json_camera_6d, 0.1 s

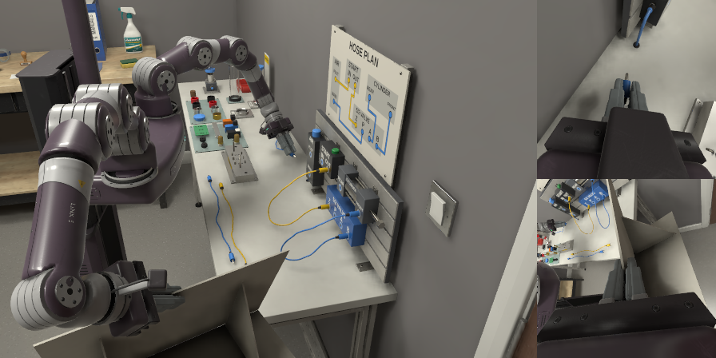R -155 191 731, 47 22 85, 38 82 -42, 7. L 82 -107 1710, 43 89 -16, -82 31 -49, 13. Base. Camera 847, 0 -86 -51
{"right": {"position": [-0.155, 0.191, 0.731], "rotation": [0.794, -0.526, -0.306, 0.381, 0.822, -0.423], "gripper": 0.007}, "left": {"position": [0.082, -0.107, 1.710], "rotation": [0.384, -0.338, -0.859, -0.816, 0.311, -0.487], "gripper": 0.013}, "base": [0.000, 0.000, 0.000]}

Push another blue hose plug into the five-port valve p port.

{"right": {"position": [-0.155, 0.191, 0.730], "rotation": [0.794, -0.524, -0.309, 0.382, 0.825, -0.418], "gripper": 0.000}, "left": {"position": [0.063, -0.126, 1.667], "rotation": [0.414, -0.353, -0.839, -0.790, 0.318, -0.524], "gripper": 0.000}, "base": [0.000, 0.000, 0.000]}
